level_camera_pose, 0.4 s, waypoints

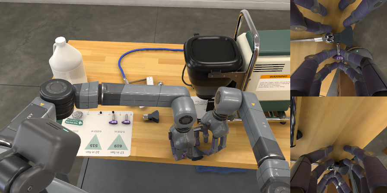R 228 1067 694, -18 98 -10, 50 0 -87, 28, tips 22 -24 176, 22 23 176, -22 23 176, -22 -24 176. L 120 1063 656, 2 100 0, 23 0 -97, 4, tips 22 10 175, 22 -13 176, -22 -9 175, -22 6 175. Camera 1090, -2 74 67, 100 2 0
R557767423482598490550500413028t500500500i500500500m500500500r500500500 L530766414502600500523500403004t500500500i500500500m500500500r500500500

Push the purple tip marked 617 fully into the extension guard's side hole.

Ri500501500m500499500 L531766414502600500523500403000t500496499i499506497m500506498r500493497
